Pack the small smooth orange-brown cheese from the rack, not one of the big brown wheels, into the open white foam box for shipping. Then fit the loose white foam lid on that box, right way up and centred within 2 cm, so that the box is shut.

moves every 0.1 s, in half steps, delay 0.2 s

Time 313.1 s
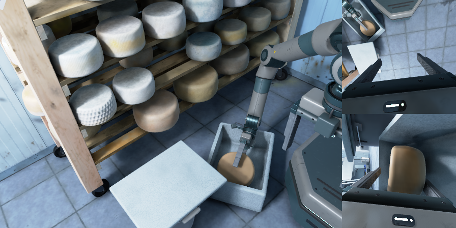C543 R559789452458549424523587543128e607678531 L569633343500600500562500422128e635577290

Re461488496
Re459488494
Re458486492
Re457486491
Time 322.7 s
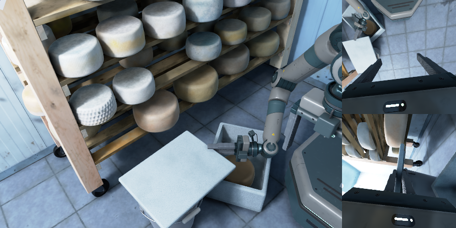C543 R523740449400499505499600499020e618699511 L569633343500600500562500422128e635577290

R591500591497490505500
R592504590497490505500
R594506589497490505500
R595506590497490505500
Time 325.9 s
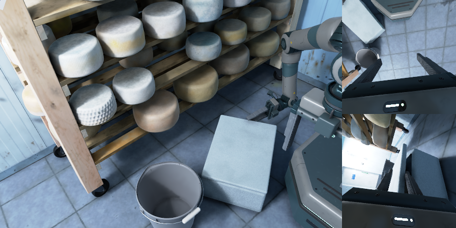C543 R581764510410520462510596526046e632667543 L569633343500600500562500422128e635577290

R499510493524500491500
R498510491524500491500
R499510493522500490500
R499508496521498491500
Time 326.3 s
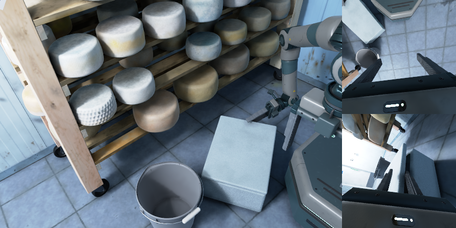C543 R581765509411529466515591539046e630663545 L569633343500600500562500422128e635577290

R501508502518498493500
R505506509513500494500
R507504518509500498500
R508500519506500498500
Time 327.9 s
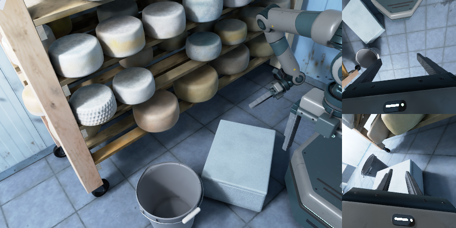C543 R584743518416550478525572565046e601638549 L569633343500600500562500422128e635577290

R500484500501500502500
hold
hold
hold
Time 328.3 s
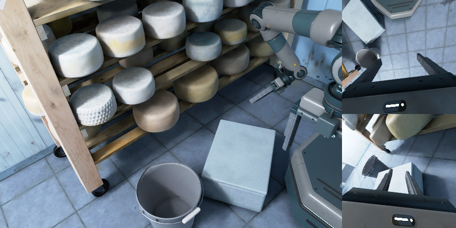C543 R584737518416550479525570566046e593635547 L569633343500600500562500422128e635577290

hold
hold
hold
hold
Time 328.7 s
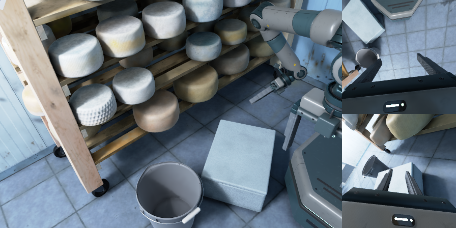C543 R584737518416550479525570566046e593635547 L569633343500600500562500422128e635577290

hold
hold
hold
hold
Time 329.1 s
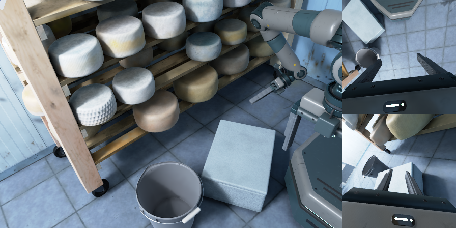C543 R584737518416550479525570566046e593635547 L569633343500600500562500422128e635577290

done
